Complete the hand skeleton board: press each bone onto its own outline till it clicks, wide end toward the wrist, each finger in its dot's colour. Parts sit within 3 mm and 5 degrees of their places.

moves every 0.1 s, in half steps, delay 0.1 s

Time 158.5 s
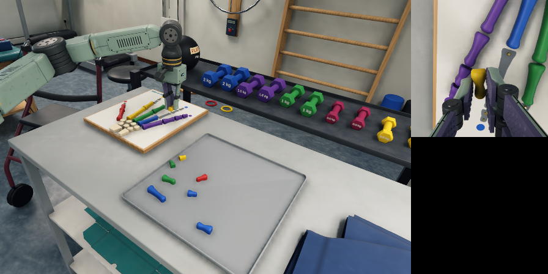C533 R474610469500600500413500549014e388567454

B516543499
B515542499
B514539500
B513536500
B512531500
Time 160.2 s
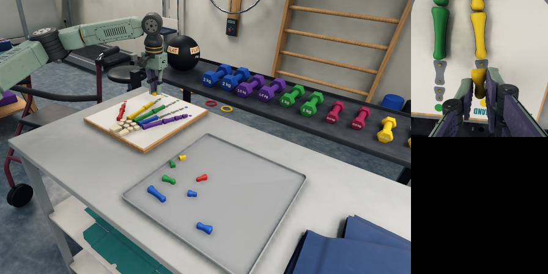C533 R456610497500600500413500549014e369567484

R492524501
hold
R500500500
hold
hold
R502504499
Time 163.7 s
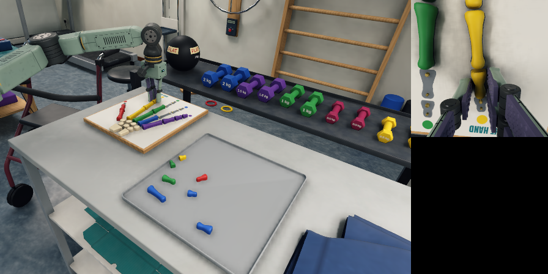C533 R455619497500600500412500548020e366571486

hold
R500496500
R500488500
R500474500
R502464490500498500510
R505464470500492500500
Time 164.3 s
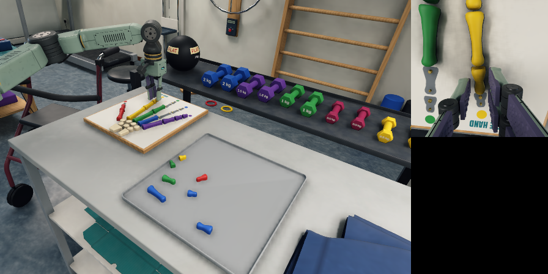C533 R455615497500600500412500548020e367570485

R511470442500484500500
R514476412500476500500
R517482394500470500500
R516486387500466500500
R516490387498466501500
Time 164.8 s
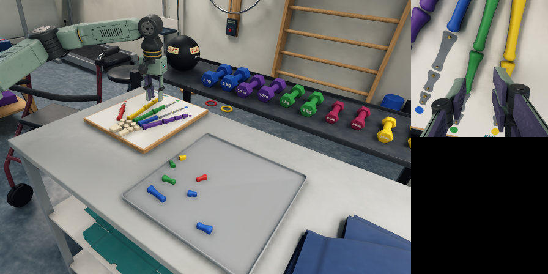C533 R458608478500600501405500530030e369565484

R517494385498468501500
R518496387498468501500
R517496385500466500500
R517498385497466499500
R517500383497466499500
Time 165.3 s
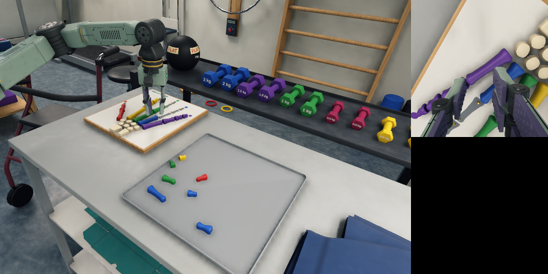C533 R463607448500600501400500501030e378561480

R517500385498466501500
R517500385500468500500
R518500387500468500500
R516502387497468499500
R517504385497466499500
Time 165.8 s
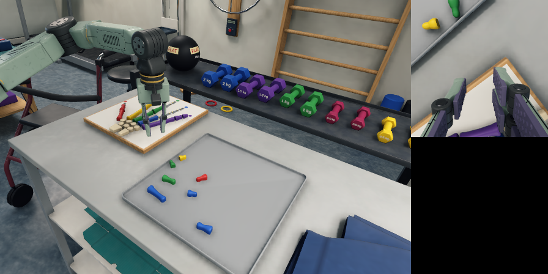C533 R467607418500600501404500471030e393556471

R516506387500466500500
R517508385500466500500
R517510389499468498500
R517512389499466498500
R515516401500466500500
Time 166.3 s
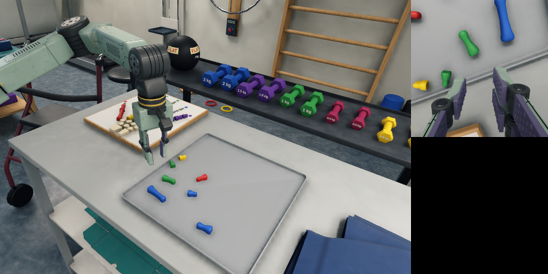C533 R472609389500600501417500444030e409552456

R513518417497468499500
R508520440497474499500
R505518459499480498500
R504514479500488500500
R502508490
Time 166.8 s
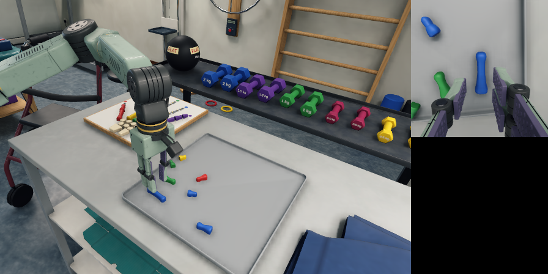C533 R474614372500600500432500426030e419552443

R500504500
R500502500499500498500
hold
hold
R500514500
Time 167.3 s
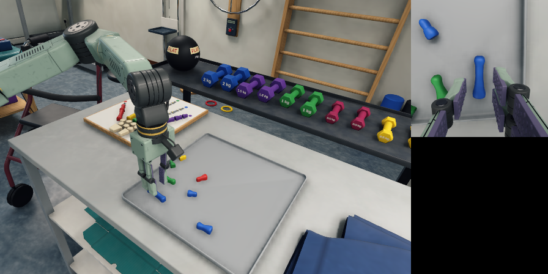C533 R475614371500600500433500425030e419552443

R500530500
R502536499
R501532497
R500522500
R500514500
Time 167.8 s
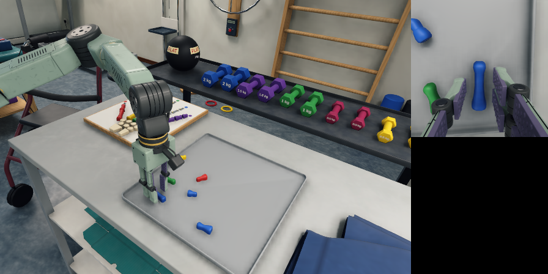C533 R475621371500600500433500425030e420555443

R500506500
hold
hold
R500500500500500500470
hold
hold
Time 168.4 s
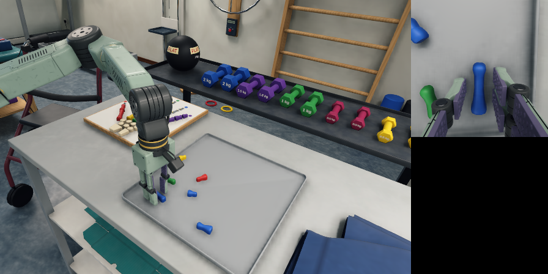C533 R475623371500600500433500425030e420556443

hold
hold
hold
hold
hold
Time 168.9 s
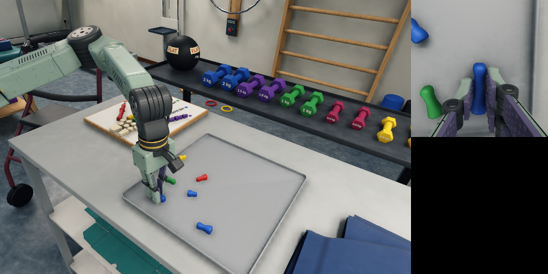C533 R475623371500600500433500425014e420556443

R500498500
R500488500
R500476500
R500464500
R501458502
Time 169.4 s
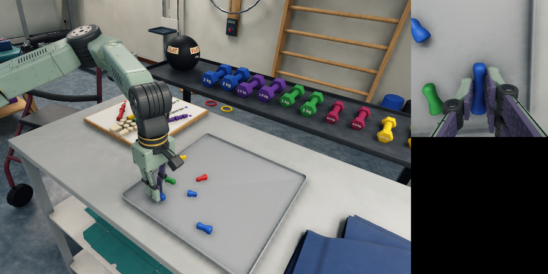C533 R475620371500600500433500425014e420555443

R500462500
R500476500
R500490500
R500496500
hold
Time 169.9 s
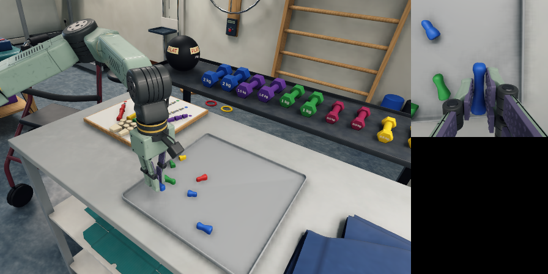C533 R475613371500600500433500425014e419551442

hold
R499492518500490500500
R497482540500478500500e486510529
R495478567498464501500e475520549
R495484588498454501500e463510556
